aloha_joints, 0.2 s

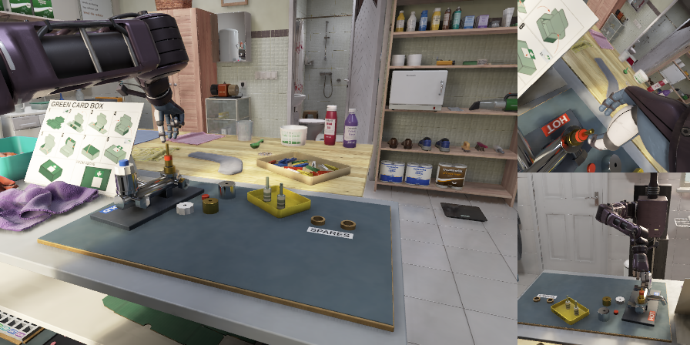R joints 100 18 -107 68 77 -54 48, 660 -34 985, 0 0 -100, 98 17 0, 42, tips 13 12 104, 20 66 105, 5 67 105, -8 33 54, -18 33 49. Torso joints 639. Base. Camera -88 -573 1155, 90 32 -30, 34 -94 -1
[1.750, 0.321, -1.862, 1.188, 1.348, -0.936, 0.838, 0.52, 0.013, 0.012, 0.104, 0.020, 0.066, 0.105, 0.005, 0.067, 0.105, -0.008, 0.033, 0.054, -0.018, 0.033, 0.049, 0.639, 0.000, 0.000, 0.000]

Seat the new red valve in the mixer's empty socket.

[1.750, 0.321, -1.863, 1.189, 1.346, -0.936, 0.840, 0.52, 0.013, 0.012, 0.104, 0.020, 0.066, 0.105, 0.005, 0.067, 0.105, -0.008, 0.034, 0.055, -0.017, 0.032, 0.050, 0.639, 0.000, 0.000, 0.000]
